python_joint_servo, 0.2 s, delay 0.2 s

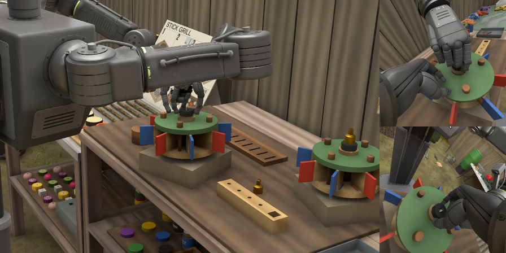R joints 95 27 -102 85 133 -76 -86, 462 -39 174, 0 1 -100, -71 70 0, 24, tips 13 14 104, 13 64 105, 5 36 62, -8 33 56, -18 33 50. L joints 105 39 -120 109 103 -24 26, 476 20 157, -28 -32 -91, -74 67 0, 9, tips 13 -24 105, 13 -54 105, 5 -37 63, -8 -34 56, -18 -33 50. Torso joints 713. Base. Camera -557 -1137 705, 64 68 -36, 74 -68 3
right.servo_j([1.664, 0.474, -1.777, 1.484, 2.323, -1.321, -1.508])
right.gripper.move(0.024)
right.move_thumb(0.013, 0.014, 0.104)
right.move_index(0.013, 0.064, 0.105)
right.move_middle(0.005, 0.036, 0.062)
right.move_ring(-0.008, 0.033, 0.056)
right.move_little(-0.018, 0.033, 0.050)
left.servo_j([1.829, 0.676, -2.091, 1.897, 1.802, -0.415, 0.456])
left.gripper.move(0.009)
left.move_thumb(0.013, -0.024, 0.105)
left.move_index(0.013, -0.054, 0.105)
left.move_middle(0.005, -0.037, 0.063)
left.move_ring(-0.008, -0.034, 0.056)
left.move_little(-0.018, -0.033, 0.050)
torso.move(0.713)
base.move(0.000, 0.000, 0.000)

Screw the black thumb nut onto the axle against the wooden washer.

right.servo_j([1.675, 0.510, -1.790, 1.536, 2.312, -1.233, -1.396])
right.gripper.move(0.005)
right.move_thumb(0.014, 0.028, 0.102)
right.move_index(0.014, 0.050, 0.103)
right.move_middle(0.005, 0.036, 0.060)
right.move_ring(-0.008, 0.034, 0.054)
right.move_little(-0.017, 0.033, 0.049)
left.servo_j([1.827, 0.674, -2.093, 1.896, 1.802, -0.414, 0.456])
left.gripper.move(0.010)
left.move_thumb(0.012, -0.024, 0.105)
left.move_index(0.012, -0.055, 0.105)
left.move_middle(0.005, -0.037, 0.062)
left.move_little(-0.018, -0.032, 0.050)
